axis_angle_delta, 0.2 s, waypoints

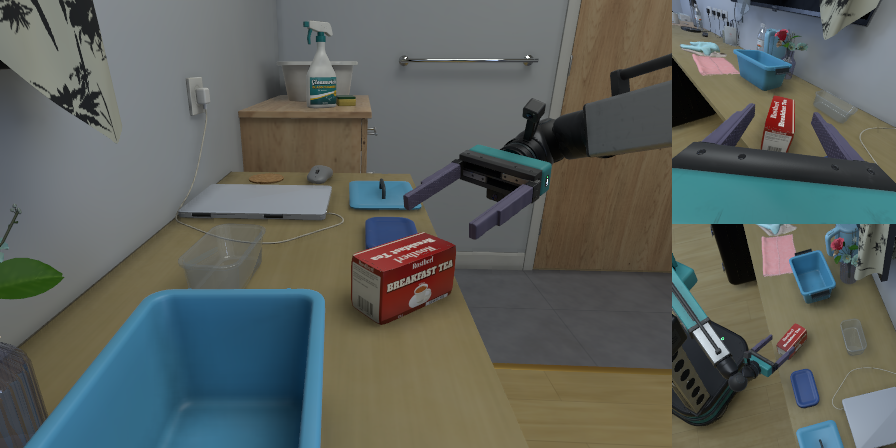R 83 -602 116, 96 -9 -27, -7 -99 8, 106. Camera 568 -282 312, -62 -70 -35, -75 66 0

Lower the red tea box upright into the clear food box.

position: 0.3 -0.1 -0.4; rotation: 0.87 -0.44 -0.22 4.6
